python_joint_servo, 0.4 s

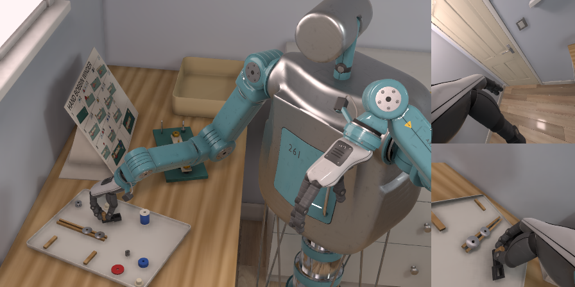R joints 11 23 0 100 -8 -85 59, 457 -430 39, 1 0 -100, 53 -85 0, 5, tips 16 37 124, 24 57 125, 6 56 125. L joints 107 56 -51 116 84 -111 54, 426 267 504, 0 0 -100, -100 0 0, 96, tips 15 12 123, 21 -106 124, 4 -106 125. Torso joints 343. Base. Camera 1133 766 1188, -56 -62 -55, -76 65 5
right.servo_j([0.194, 0.407, -0.005, 1.745, -0.140, -1.490, 1.037])
right.gripper.move(0.005)
right.move_thumb(0.016, 0.037, 0.124)
right.move_index(0.024, 0.057, 0.125)
right.move_middle(0.006, 0.056, 0.125)
left.servo_j([1.860, 0.969, -0.899, 2.018, 1.459, -1.934, 0.943])
left.gripper.move(0.096)
left.move_thumb(0.015, 0.012, 0.123)
left.move_index(0.021, -0.106, 0.124)
left.move_middle(0.004, -0.106, 0.125)
torso.move(0.343)
base.move(0.000, 0.000, 0.000)

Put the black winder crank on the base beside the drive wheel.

right.servo_j([0.196, 0.403, 0.002, 1.754, -0.142, -1.499, 1.027])
right.gripper.move(0.000)
right.move_thumb(0.016, 0.051, 0.119)
right.move_index(0.022, 0.051, 0.123)
right.move_middle(0.006, 0.049, 0.121)
